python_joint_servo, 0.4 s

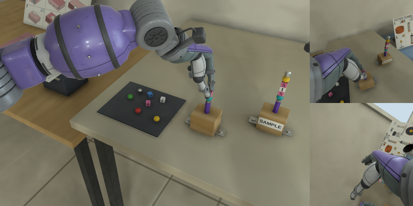R joints 50 40 33 137 47 -73 109, 488 -339 334, 78 61 12, 62 -78 -10, 96, tips 15 -12 123, 21 106 124, 4 106 125, -13 107 122. L joints 120 1 -77 61 68 -63 59, 639 -159 117, -10 -36 -93, -98 18 4, 3, tips 17 -33 124, 16 -57 126, 6 -44 69, -10 -41 60. Torso joints 380. Camera 130 -214 500, 72 26 -64, 32 -95 -3
right.servo_j([0.879, 0.692, 0.582, 2.391, 0.826, -1.271, 1.900])
right.gripper.move(0.096)
right.move_thumb(0.015, -0.012, 0.123)
right.move_index(0.021, 0.106, 0.124)
right.move_middle(0.004, 0.106, 0.125)
right.move_ring(-0.013, 0.107, 0.122)
left.servo_j([2.088, 0.022, -1.351, 1.066, 1.186, -1.107, 1.024])
left.gripper.move(0.003)
left.move_thumb(0.017, -0.033, 0.124)
left.move_index(0.016, -0.057, 0.126)
left.move_middle(0.006, -0.044, 0.069)
left.move_ring(-0.010, -0.041, 0.060)
torso.move(0.380)

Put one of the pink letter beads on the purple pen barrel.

left.gripper.move(0.006)
left.move_thumb(0.017, -0.029, 0.124)
left.move_index(0.016, -0.060, 0.126)
